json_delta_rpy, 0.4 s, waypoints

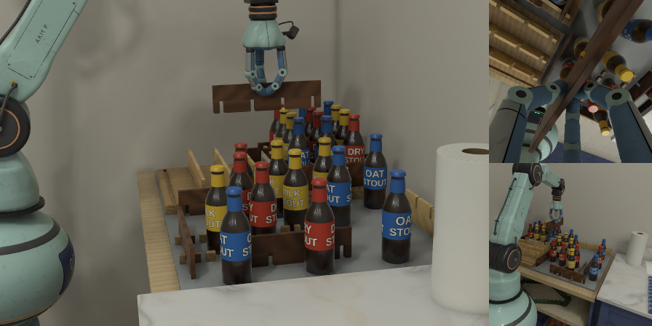R 535 64 290, 1 2 -100, 1 -100 -2, 4, tips 0 -12 146, 6 6 144, -5 6 144. Base. Camera 225 -1387 511, 17 95 -25, 98 -18 -3

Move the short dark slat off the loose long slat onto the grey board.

{"arm": {"position": {"x": 61.9, "y": -124.8, "z": -36.1}, "rotation": {"roll": 0.4, "pitch": -1.5, "yaw": 0.0}, "grip": 0.00, "thumb": {"thumb_x": 0.0, "thumb_y": 15.0, "thumb_z": -8.0}, "index": {"index_x": -12.1, "index_y": -9.9, "index_z": -9.0}, "middle": {"middle_x": 13.0, "middle_y": -11.0, "middle_z": -10.0}}, "base": {"forward": 0.0, "left": -0.1, "turn_left": 0.0}}
